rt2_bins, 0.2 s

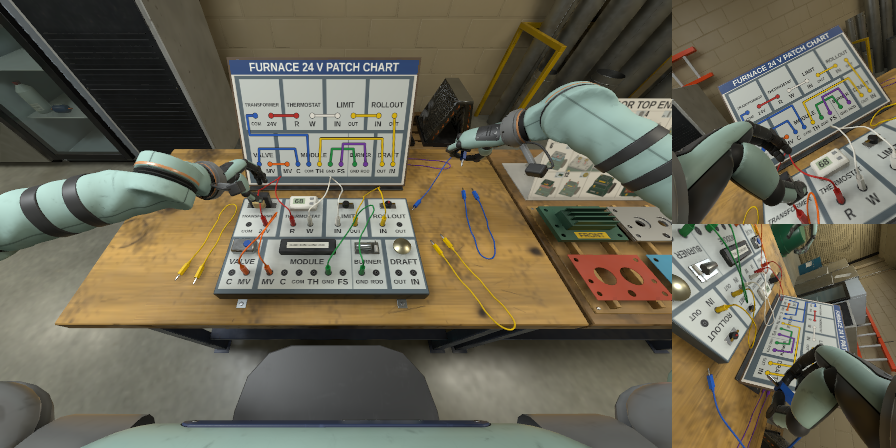R 560 -299 230, 42 -16 -89, 37 93 1, 3, tips 15 27 90, 16 48 91, 6 38 53. L 478 171 207, 17 -35 -92, -98 -6 -16, 37, tips 12 -15 104, 20 -64 105, 5 -64 105. Base. Head 0 49. Camera 119 0 572, 58 0 -81, 0 -100 0

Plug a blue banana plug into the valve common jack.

0 126 129 164 120 107 147 255 128 128 128 128 128 128 128 128 128 128 128 128 128 128 128 140 128 128 128 128 128 128 128 128 128 128 128 128 128 128
